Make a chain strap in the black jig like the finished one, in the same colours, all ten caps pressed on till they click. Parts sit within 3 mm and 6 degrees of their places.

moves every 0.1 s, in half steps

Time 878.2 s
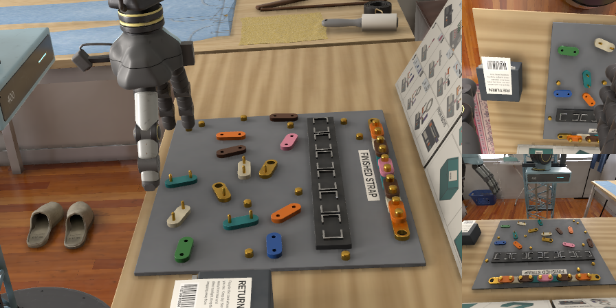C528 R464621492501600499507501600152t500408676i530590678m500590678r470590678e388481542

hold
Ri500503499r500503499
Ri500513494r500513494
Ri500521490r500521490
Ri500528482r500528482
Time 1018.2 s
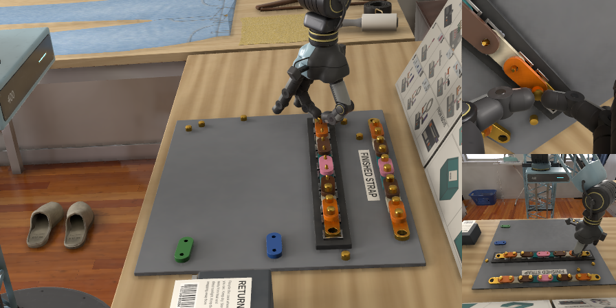C528 R535675616496600505434493575007t500482658i530603673m500513660r470595676e465535559

hold
hold
R500506498
R500512498
R500520500
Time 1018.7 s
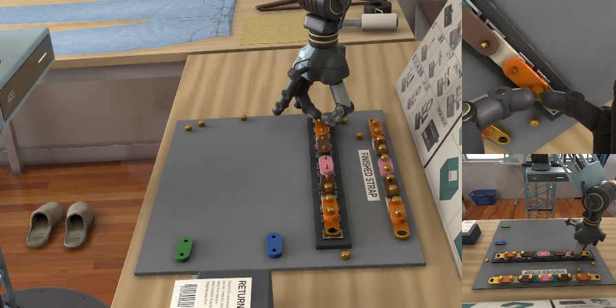C528 R535676616496600505434493575007t500483658i530603673m500513660r470595676e466535559

R500524500
R498530500
R498534500
R498534502
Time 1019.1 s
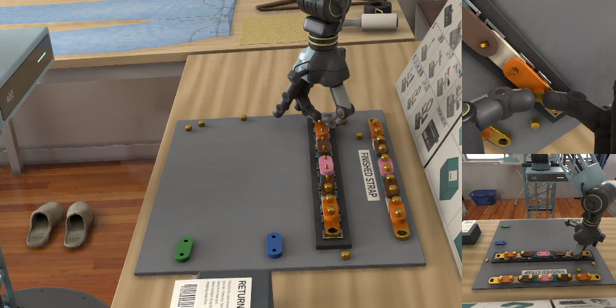C528 R535677616496600505434494575008t500483656i530603673m500514658r470595676e466536559

R498528502
R496514501
R496502501
R498500500
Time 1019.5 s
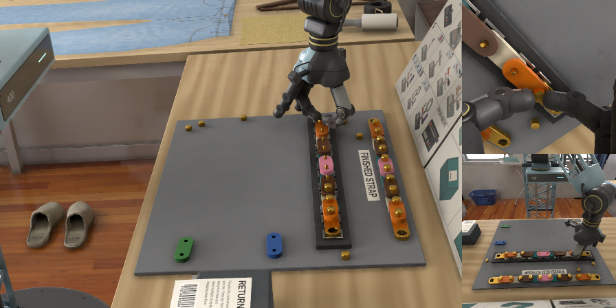C528 R535677616496600505434494575007t500483656i530603673m500514659r470595676e466536559

R498502500
hold
hold
R498498500
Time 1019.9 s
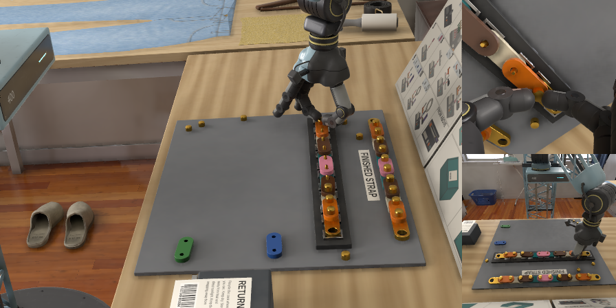C528 R535677616496600505434494575007t500483657i530603673m500513659r470595676e466535559

R498494500e498502490
Re498502490
hold
hold
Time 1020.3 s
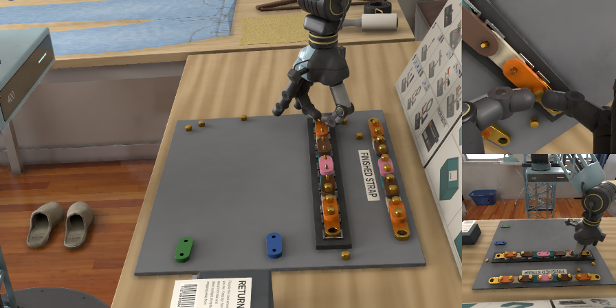C528 R535676616496600505434493575006t500483657i530603673m500513660r470595676e466536558

Rt500511494i500504498m500482489r500499500
R500502500t500504498i500501499m500493497r500499500
Rt500499500i500501500m500500501r500501500
Ri500499501m500501500r500501500
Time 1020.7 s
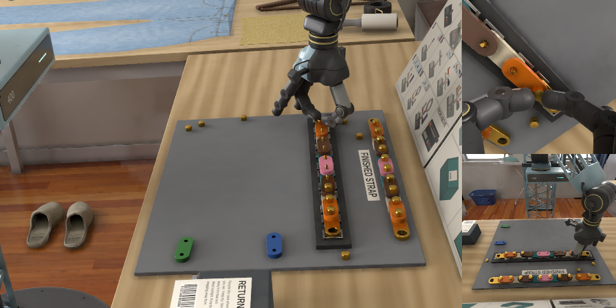C528 R535677616496600505434493575007t500482657i530604673m500513660r470594676e466536558

Rt500499500m500501500
Rt500498500m500501499
Rt500496500i500502499m500504500r500503498
R500498500t500492501i500508494m500509500r500512494
R500486500t500494500i500514490m500510500r500517491
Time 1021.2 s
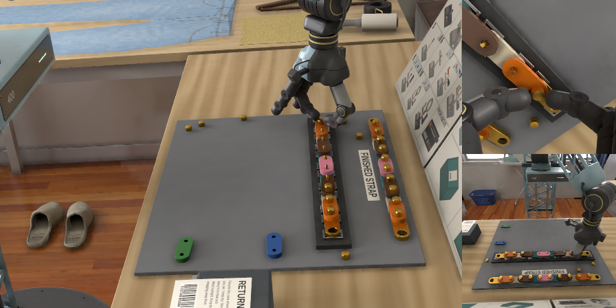C528 R535676616496600505434493575018t500477658i530607671m500519660r470602673e466536558

R503472504500502500500t500497500i500510493m500505500r500516490
R517468515500512500500r500516489
R533474527500526500500i500511491r500513490
R543486535500534500500i500509492r500510492
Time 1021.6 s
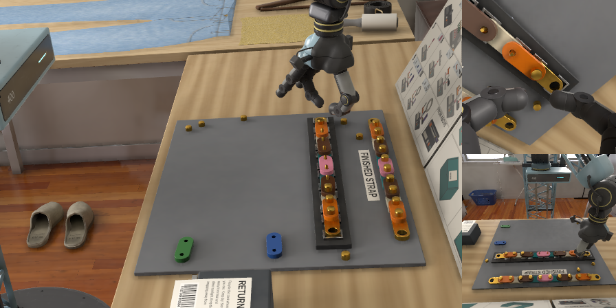C528 R540671620496600506444493583024t500475657i530619662m500522660r470622660e465534561

R543496537500534500500i500505495
R543508535500534500500i500504496r500504497
R540516534500532500500r500505496
R528524522500524498500r500504497
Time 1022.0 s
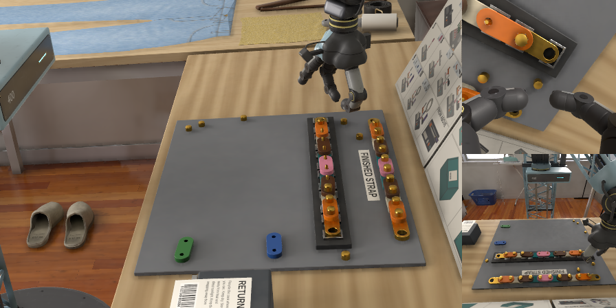C528 R548673627497600507465493593024t500475657i530624657m500522660r470625657e469538569

R514526512500514498500
R505520503
R502510500
hold
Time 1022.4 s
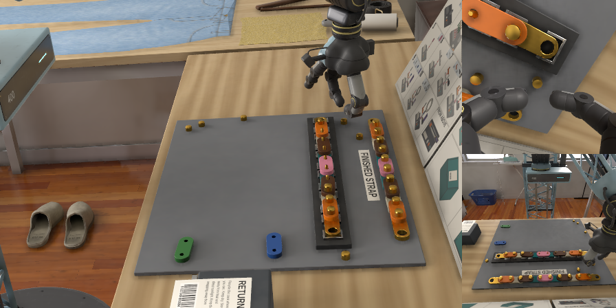C528 R549676628498600507469493595024t500475657i530624657m500522660r470625657e471541572

R498498500500500500500
hold
R500500500
R500502498
R500516500
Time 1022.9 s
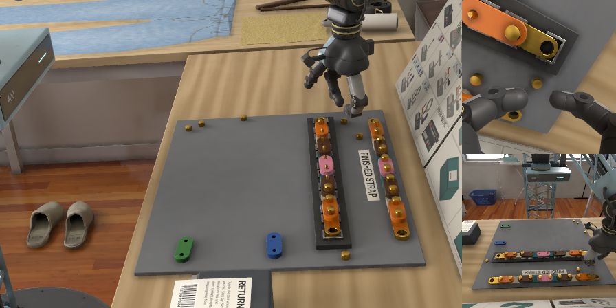C528 R549676628498600507469493595024t500475657i530624657m500522660r470625657e471541572

R500530500
R500536500
R500532500
R498520500
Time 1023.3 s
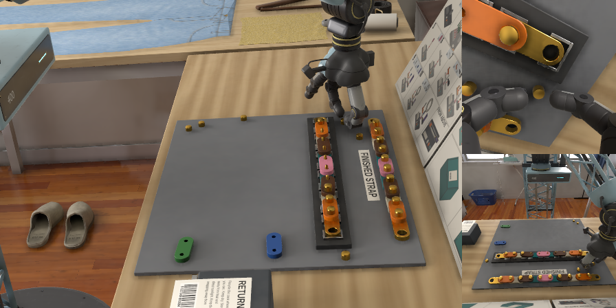C528 R549683628498600507469493595024t500475657i530624657m500522660r470625657e473545572

hold
R500500500
hold
Rt500502500m500498500
Rt500505500m500495500
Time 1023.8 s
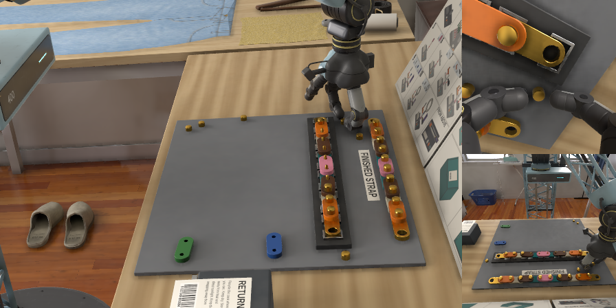C528 R549684628498600507469493595023t500476657i530624657m500522660r470625657e473546573

hold
Rm500495500
Rt500503500m500495500
Rt500503500m500495500
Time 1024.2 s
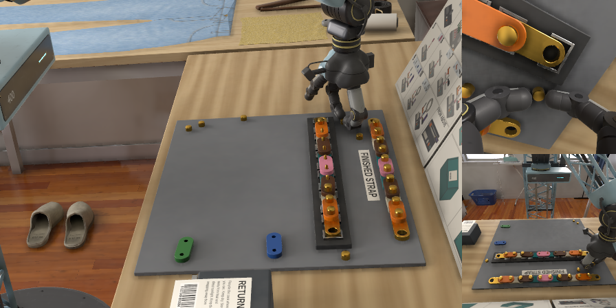C528 R549684628498600507469493595013t500480658i530624657m500516660r470625657e473546573

Rt500503500m500495500
Rt500504500m500495500
Rt500502499i500499501m500496498r500499501
Rt500507496i500495505m500487492r500494506
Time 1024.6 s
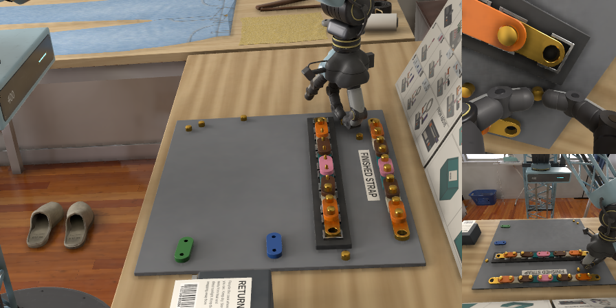C528 R549683628498600507469493595008t500482658i530624657m500513661r470625657e473546573

Rt500512492i500493506m500479486r500493506
Rt500513491i500493506m500478485r500493506
R500498500t500515491i500492506m500476485r500492506
R500482500i500492506r500492506
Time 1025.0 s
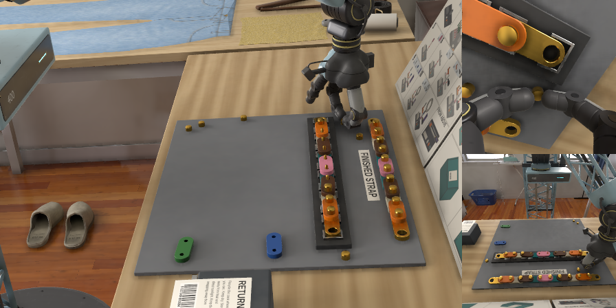C528 R549683628498600506469493595007t500482658i530617663m500513660r470617663e473546573

R498462498500498500500i500492506r500492506
R492438489500488500500i500492505r500492505
R484428476500476500500i500492505m500476484r500492505
R469438450500466500500i500493504r500493504
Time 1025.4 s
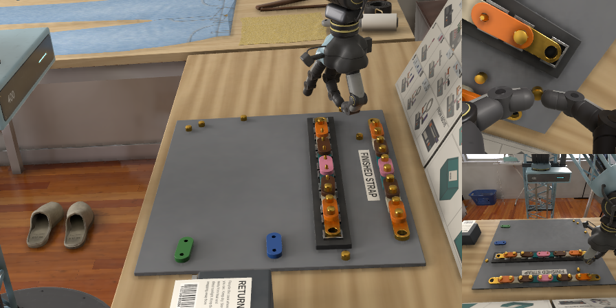C528 R548673626498600506461494592007t500482658i530607670m500513660r470607670e469538569

R453460429500464502500i500493504r500493504
R450484419500464502500e465470423
R453496425502468502500i500495503r500495503
R462510444500476502500
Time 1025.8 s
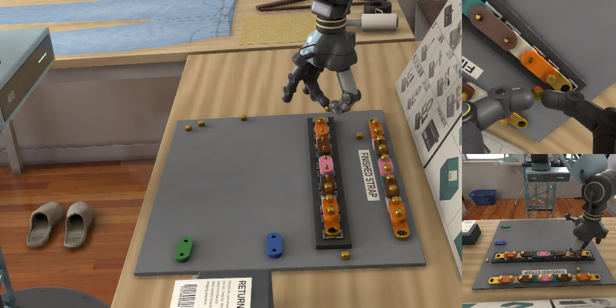C528 R538668611496600506439493579007t500482658i530600674m500513660r470600674e462531555

R476512466500488500500
R489512484
R497506492500498502500
hold
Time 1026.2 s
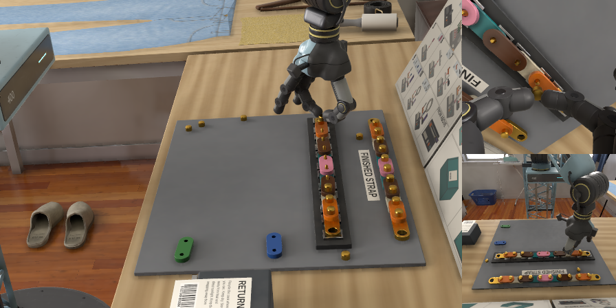C528 R535670606496600506434493575007t500482658i530599675m500513660r470599675e461531551

hold
hold
hold
R498508500
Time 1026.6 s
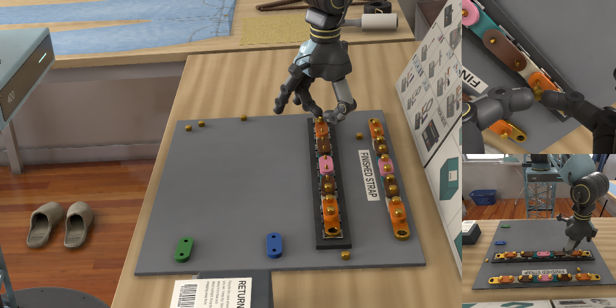C528 R535670606495600506434493575007t500482658i530599675m500513660r470599675e461531551

R496516503
R498520502
R500518500
R500516500
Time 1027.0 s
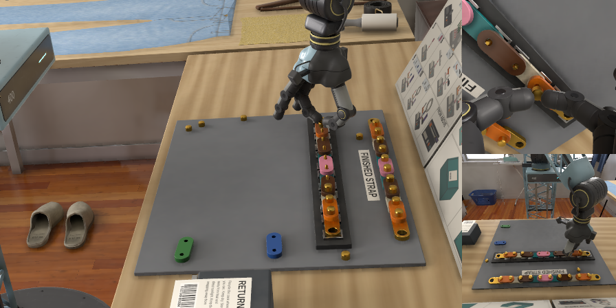C528 R535674606495600506434493575007t500482658i530599675m500513660r470599675e462533552

R498514500
hold
R500502500500500498500
hold
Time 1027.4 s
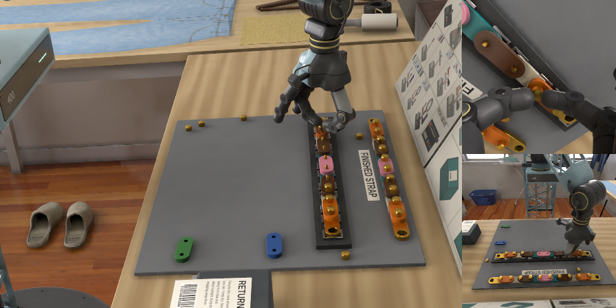C528 R535675606496600505434493575007t500482658i530599675m500513660r470599675e463534552

hold
R500506500
R500512500
R500520500
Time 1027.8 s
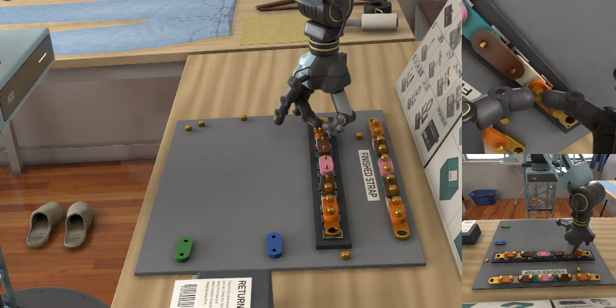C528 R535676606496600505434493575007t500482658i530599675m500513660r470599675e463534552

R500522498
R500528498
R498532498
R498532498
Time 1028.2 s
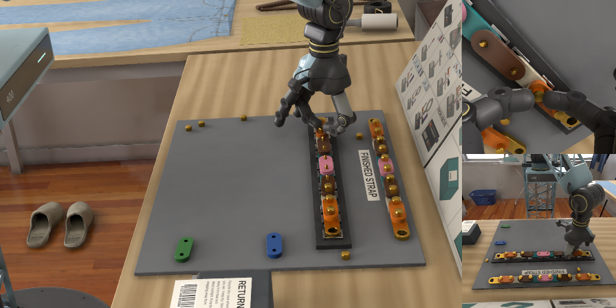C528 R535677606497600505434494575008t500483656i530599675m500514659r470599675e464535553

R498528498
R498514498
R498502498
R498500498
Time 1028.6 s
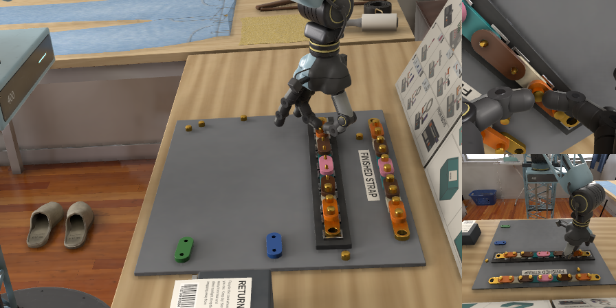C528 R535677606496600505434494575007t500482657i530599675m500513660r470599675e464535553

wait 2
R498504498
hold
R498498498
R498494498
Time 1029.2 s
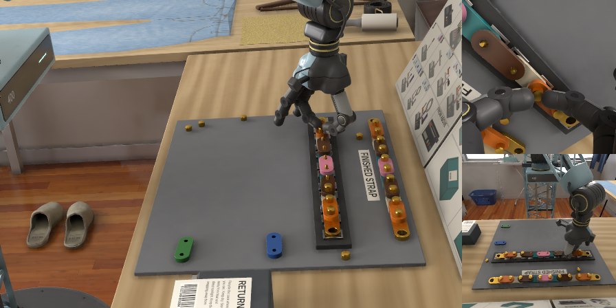C528 R535677606496600505434493575007t500482658i530599675m500513660r470599675e463534553

R500494498
hold
hold
hold
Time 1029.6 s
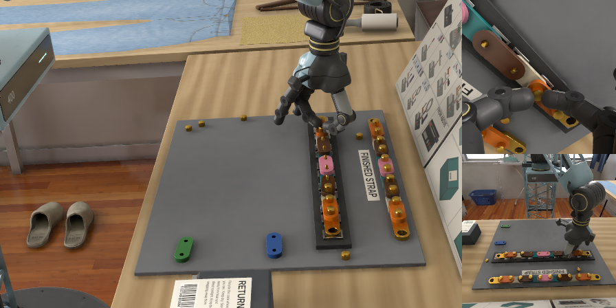C528 R535676606496600505434493575007t500482658i530599675m500513660r470599675e463534552

hold
R500500500t500508496m500487493
R500502500t500500499m500499500
Rt500499500m500501500
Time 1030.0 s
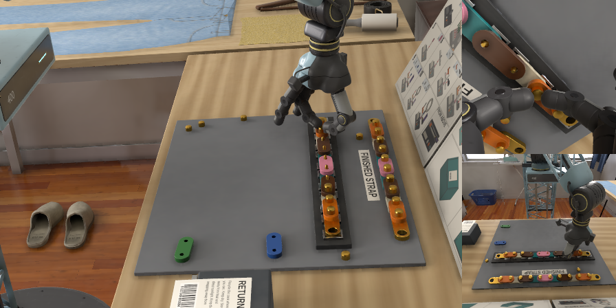C528 R535676606496600505434493575007t500482658i530599675m500513661r470599675e463534552

hold
Rt500499500m500501500
Rt500498500m500501500
Rt500494500i500502499m500505500r500502499
R498498500t500492500i500513492m500510499r500513492
R496484503t500495500i500515491m500508499r500515491
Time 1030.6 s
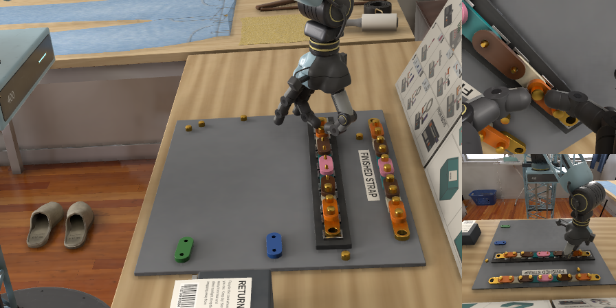C528 R535676606496600505434493575017t500477658i530601674m500518661r470601674e463534552

R489470508t500498500i500515490m500505500r500515490
R468470528500492500500t500501500i500513491m500501500r500513490
R446482550500486500500i500510492r500510492
R428490567500482500500i500509492r500509492
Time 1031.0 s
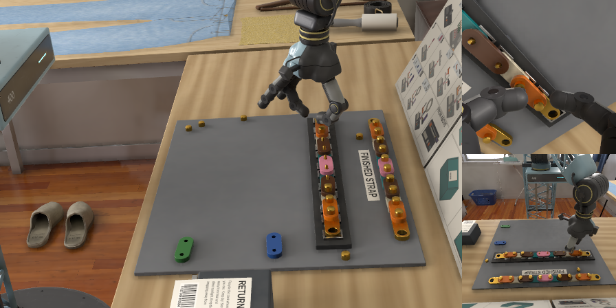C528 R529671611496600505430493571024t500475658i530619662m500523660r470619662e460528554

R421494570500480502500e491474528
R419498571500478502500r500503497e493478530
R419502571500480502500i500502498e496480533
R419500573500480500500r500501499e495478539
